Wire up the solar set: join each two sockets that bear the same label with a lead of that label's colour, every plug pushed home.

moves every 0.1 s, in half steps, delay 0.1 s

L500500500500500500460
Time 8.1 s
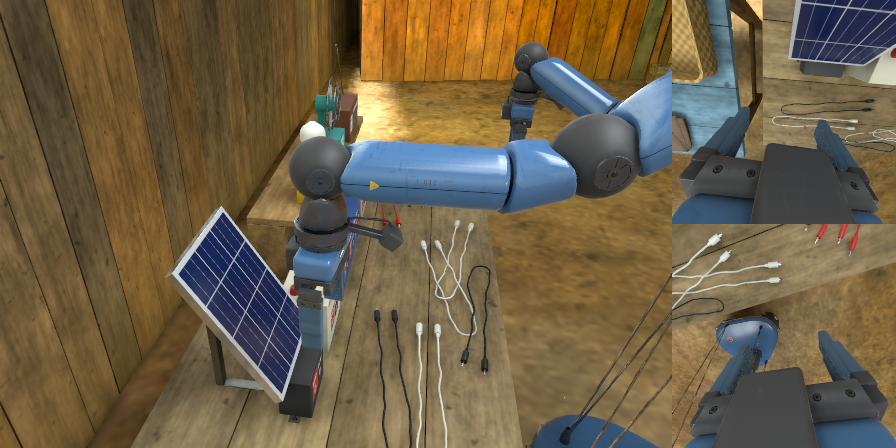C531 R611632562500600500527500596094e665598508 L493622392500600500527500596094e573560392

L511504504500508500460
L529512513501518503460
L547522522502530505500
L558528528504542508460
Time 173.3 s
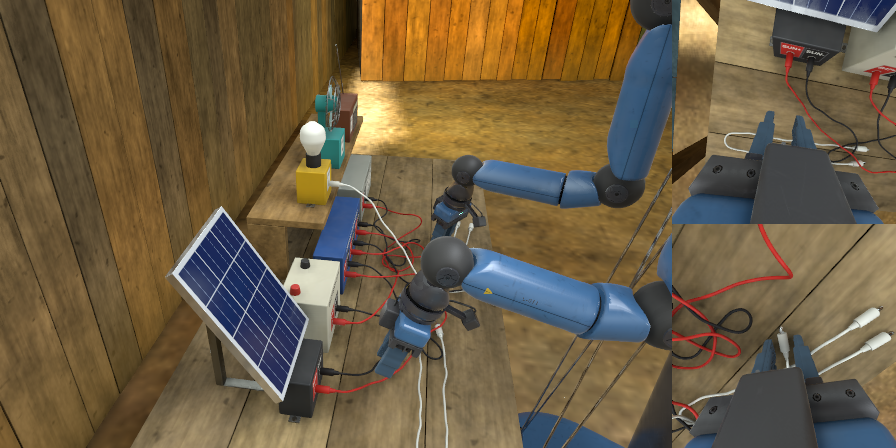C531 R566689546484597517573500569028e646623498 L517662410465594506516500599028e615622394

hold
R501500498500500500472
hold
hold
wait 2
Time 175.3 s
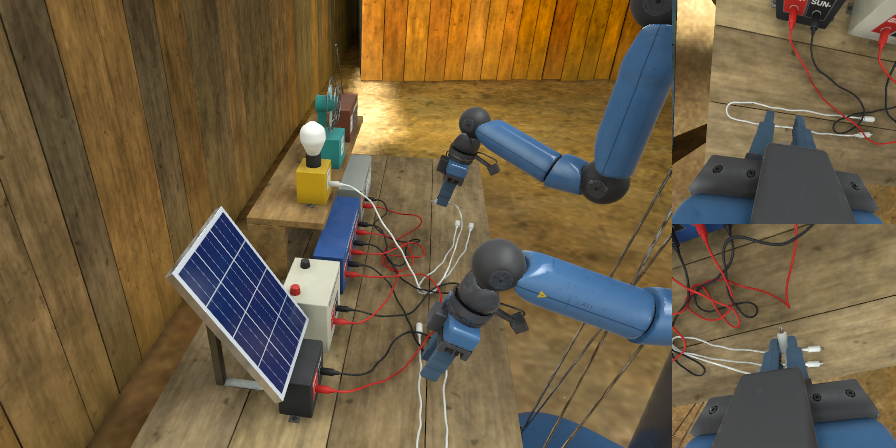C531 R567666559476597505521500598012e640623502 L535662408466594506518500598028e633622391

R502498507502496501500
hold
R501500498
hold
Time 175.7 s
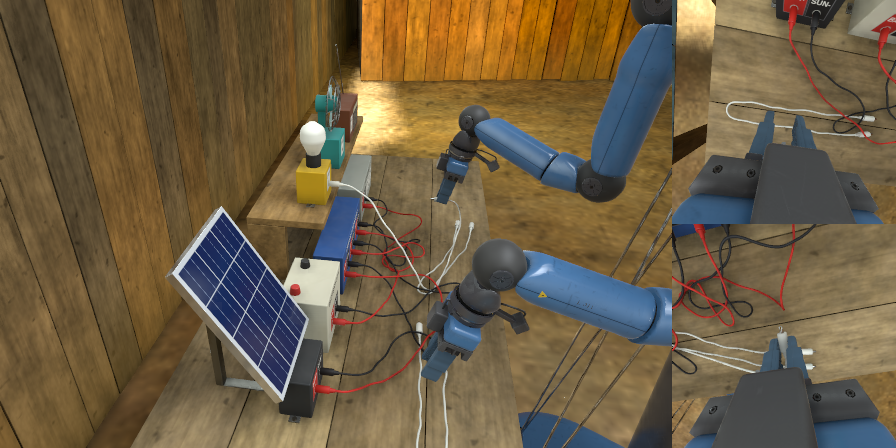C531 R568666561476597505517500598012e638623503 L536662408466594506518500598028e633622391

hold
hold
B500496500
L500500500 B500487500
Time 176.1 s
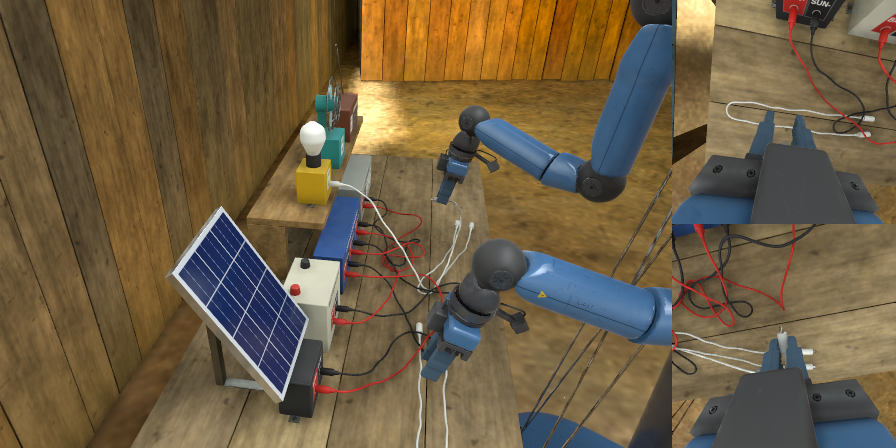C531 R568666561476597505518500598012e639623503 L536662408466594506518500598028e633622391

R501500503 B500475500
B499465500
B499458500
B499453499
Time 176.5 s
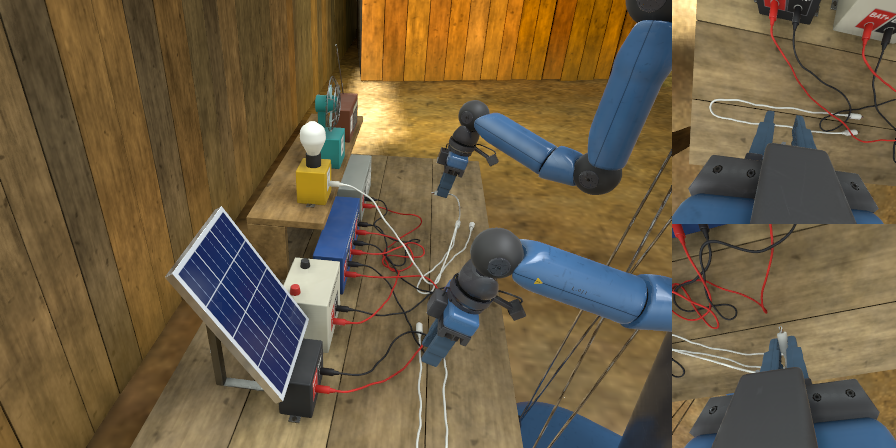C531 R570666572476597505518499598012e640623513 L538663419466594507518500598028e635622401

B499451499
B498452500
B499455500
B499460500
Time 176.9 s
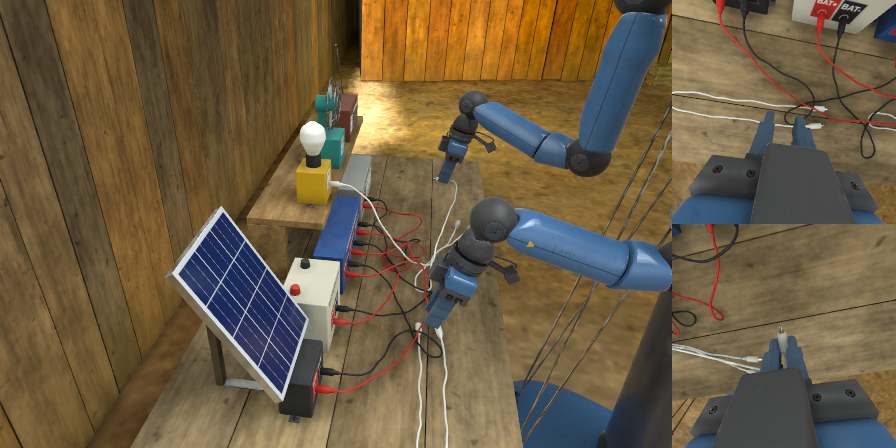C531 R575666595476597505518500598012e645623534 L542662441466594506518500598028e639622422

B499468500
B499477500
B500488500
hold
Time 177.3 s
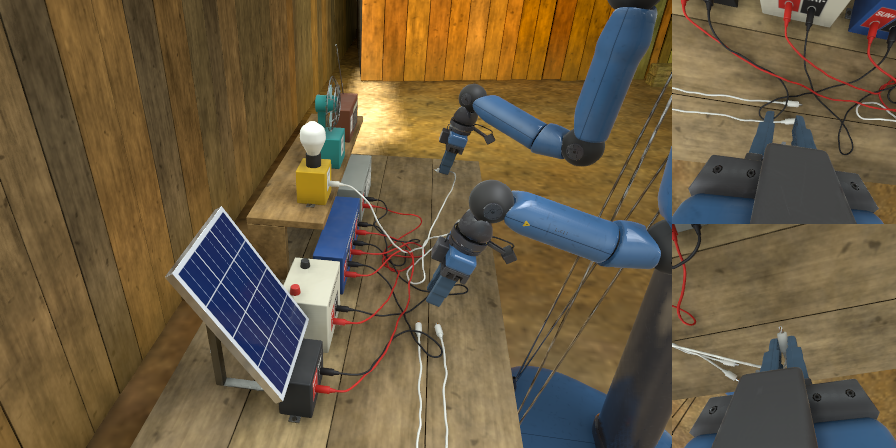C531 R577666608476597504518500598012e648623549 L545662455466594506518501598028e642622437

hold
hold
hold
hold
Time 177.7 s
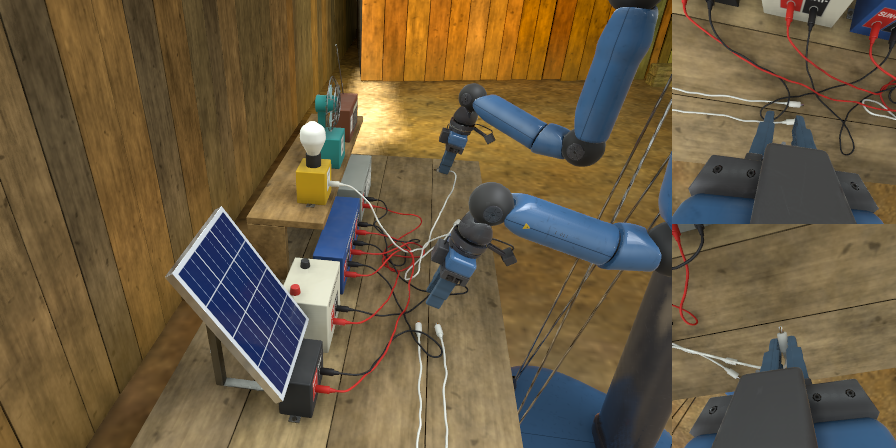C531 R577666606476597505518499598012e648623549 L544663453466594506518500598028e642622438

hold
hold
hold
hold
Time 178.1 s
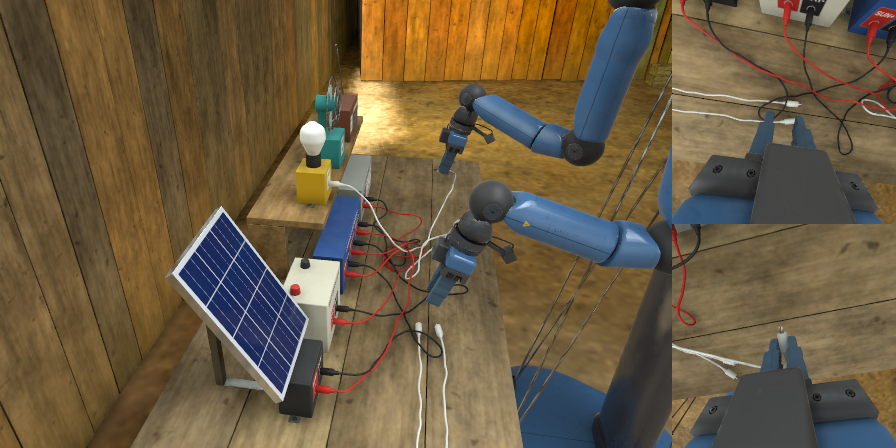C531 R577666608476597505518500598012e648623550 L545662455466594506518500598028e642622438

hold
hold
hold
R477504511
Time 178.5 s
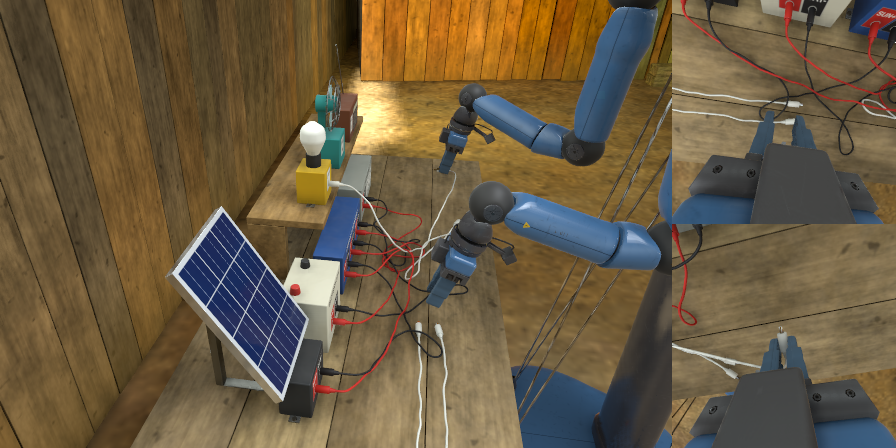C531 R577666607476597505518499598012e648623550 L545662454466594506518500598028e642622438

R449506522
R421510535
R400514544
R393516548500498500500
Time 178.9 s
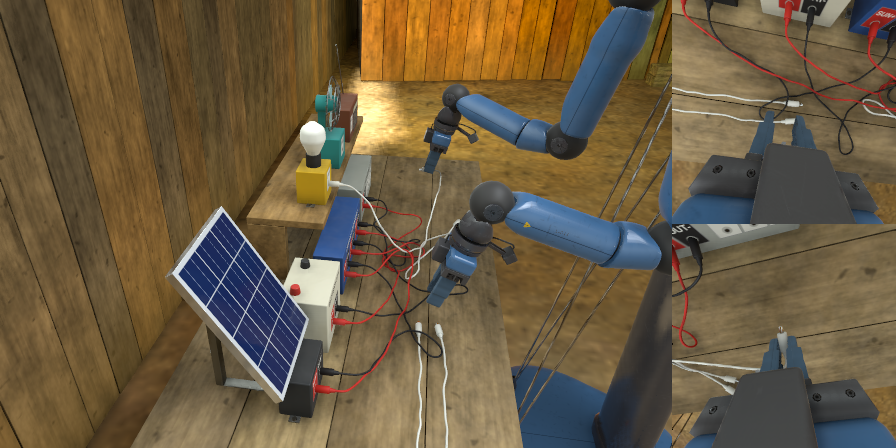C531 R564668613476597505518500598012e640621556 L545662454466594506518500598028e642622438

R393518546
R407518538500500500500
R426518526
R451514516
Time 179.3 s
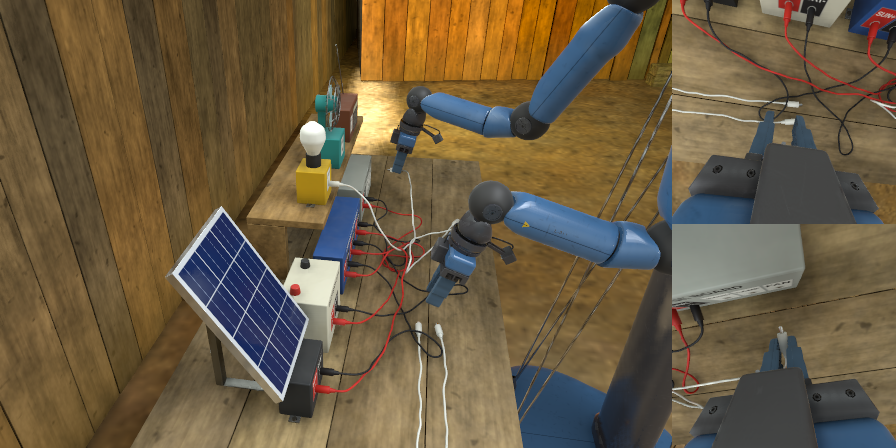C531 R542673622477597504517500599012e621614570 L544662454466594506518500598028e642622438

R475510506
R491504501
hold
hold
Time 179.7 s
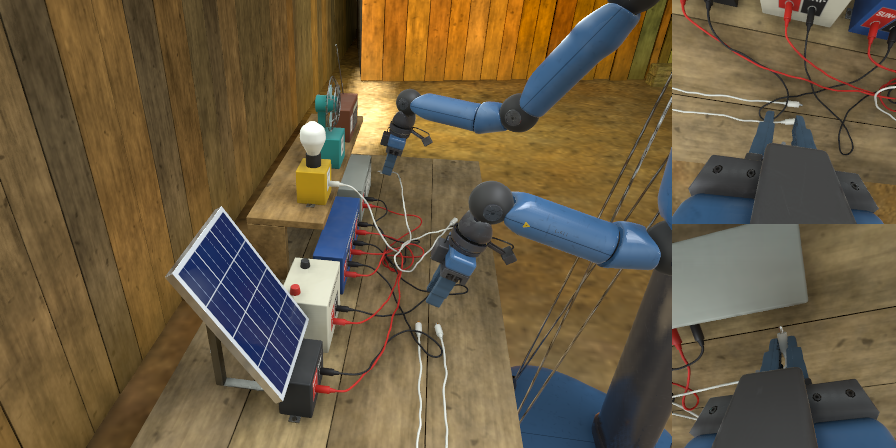C531 R536675623477597504517500599012e614610573 L545662454466594506518500598028e642622438

hold
hold
hold
R497510486
R491522471
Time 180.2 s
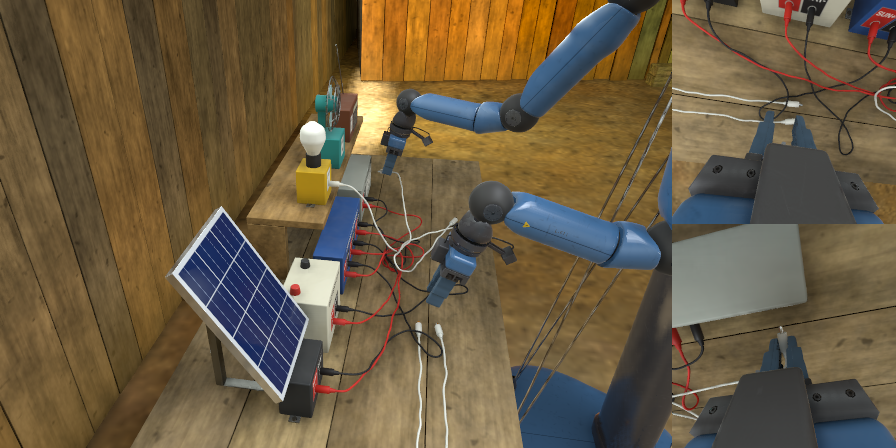C531 R537674623477597504517500599012e614610573 L545662454466594506518500598028e642622438

R486528463
R482526461499500502500
R479518475
R478508490
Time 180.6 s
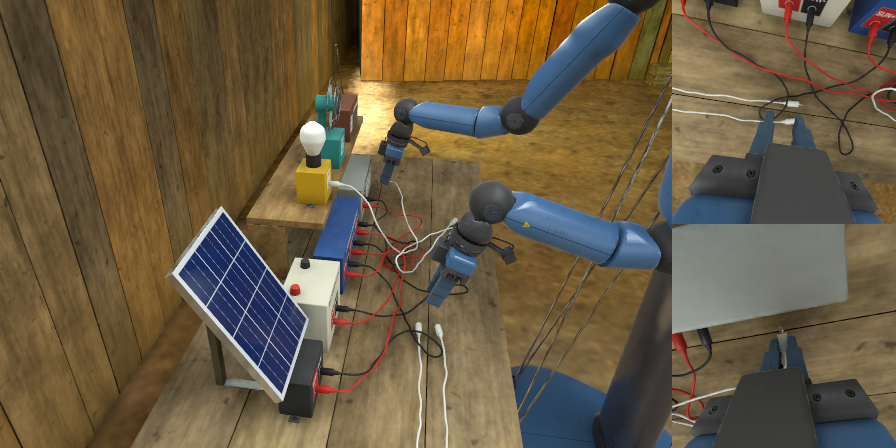C531 R534680616476597504517500599012e614610570 L545662454466594506518500598028e642622438

R481502499
R484500503
R483498505
R487498501
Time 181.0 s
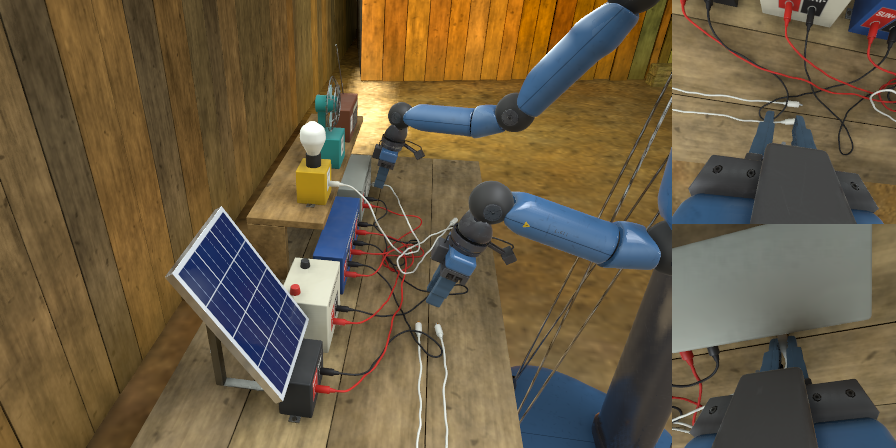C531 R529681615476597504517500599012e610608571 L545662454466594506518500598028e642622438

R490498503
hold
hold
R486496503
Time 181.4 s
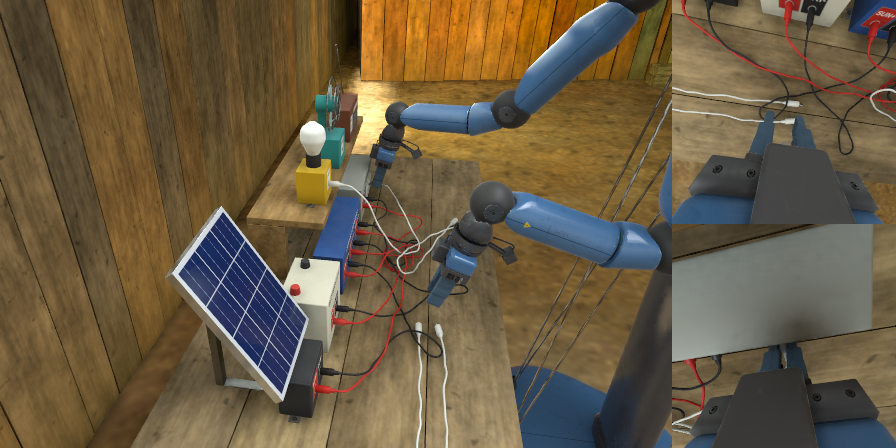C531 R528681615477597504517501599012e608607572 L545662454466594506518500598028e642622438

R476494506
R472492507
R469492508
R469492508
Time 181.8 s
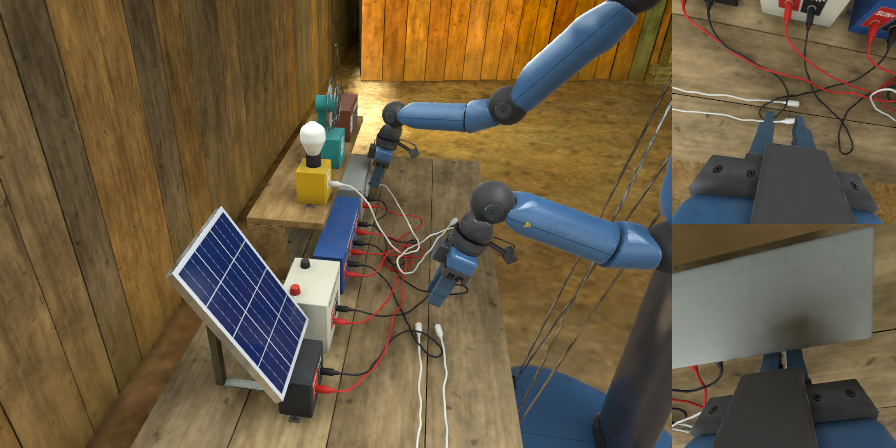C531 R527681615478598503517501599012e605604574 L545662454466594506518500598028e642622438

R473494509504500508500
R489496507
R504498501
R506498500
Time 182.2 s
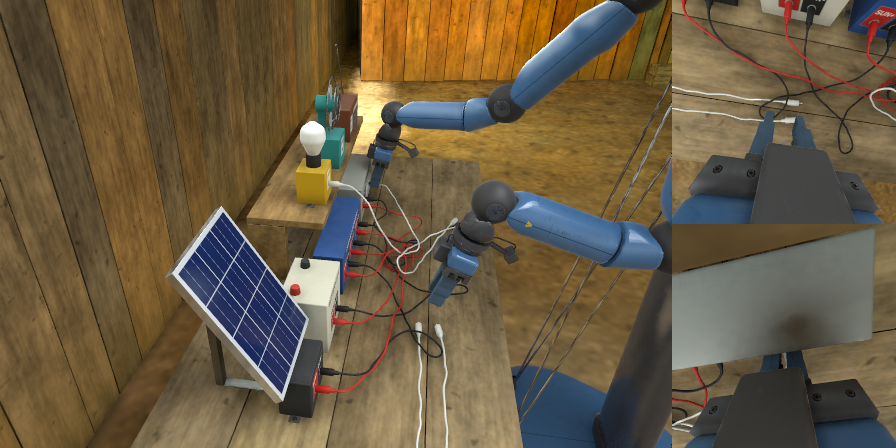C531 R527681615478598503517500599012e605604573 L545662454466594506518500598028e642622438

R504498500
hold
hold
B500500500
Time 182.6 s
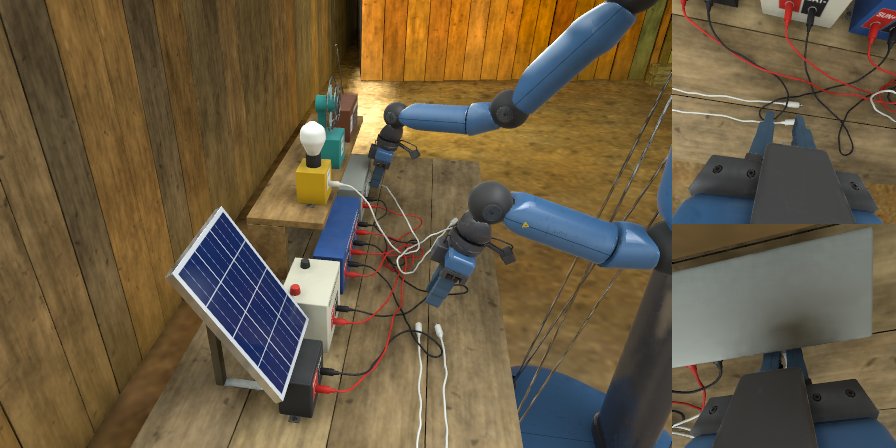C531 R527681615476597504517500599012e607606572 L544662454466594506518500598028e642622438

R503498499
hold
hold
hold
hold
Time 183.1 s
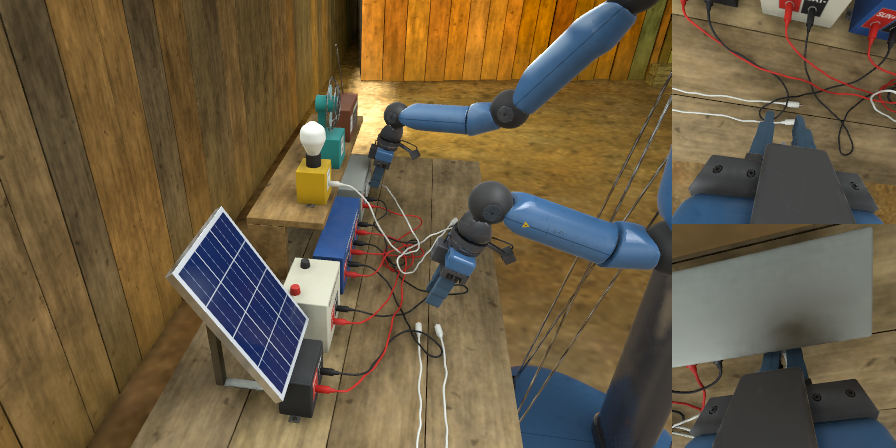C531 R527681615476597504517500599012e608607572 L544662454466594506518500598028e642622438

hold
hold
R501498498500500500516
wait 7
R502498501
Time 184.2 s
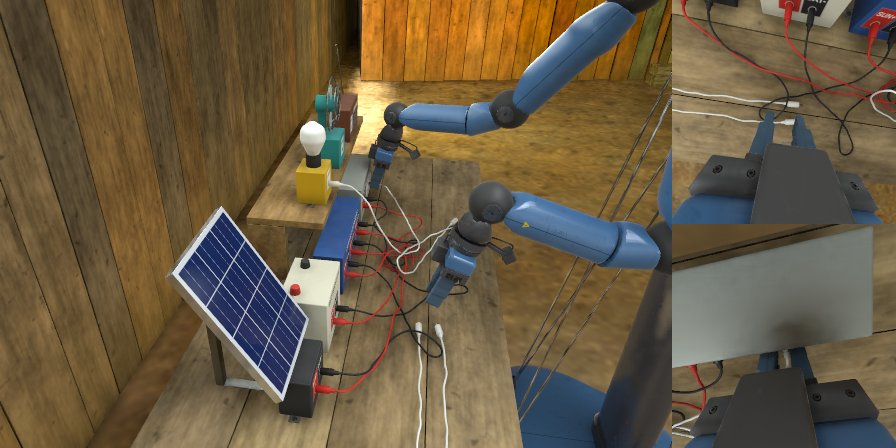C531 R527681615476597504517500599027e608607572 L544662454466594506518500598028e642622438

hold
hold
R504484500
R511460498
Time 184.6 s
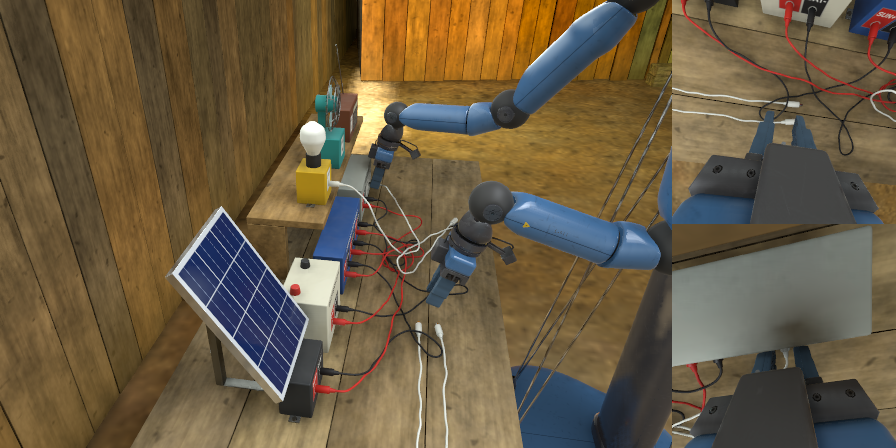C531 R527681615476597504517500599028e608607572 L544662454466594506518500598028e642622438

R525446490500510500500
R539442476500526500500
R547454464500540500500
R548472462500550500500
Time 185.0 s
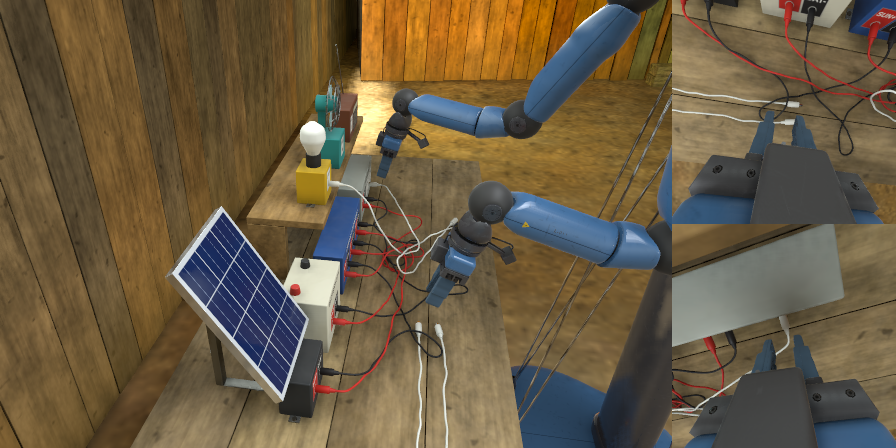C531 R533669611476597508530500595028e615612568 L544662454466594506518500598028e642622438

R545488464500552500500
R543494465498554499500
R540498466498554499500
R540500468500552500500
